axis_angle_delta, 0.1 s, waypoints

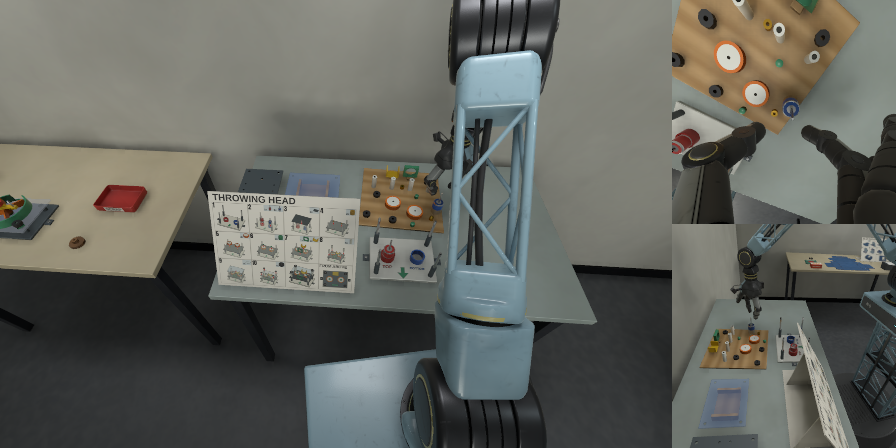R 713 -249 966, -1 1 -100, 28 -96 -1, 48, tips 0 -37 175, 30 124 157, 0 34 178, -30 124 157. Base. Camera 16 194 1713, 61 -8 -79, -12 -99 0

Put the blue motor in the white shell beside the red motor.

position: 0.7 -0.8 -0.5; rotation: -0.62 -0.24 0.75 2.7; gripper: 4.9; thumb: 0.0 0.1 0.0; index: 0.0 0.0 0.0; middle: 0.0 0.0 0.0; ring: 0.0 0.0 0.0
base: 0.0 0.0 0.0
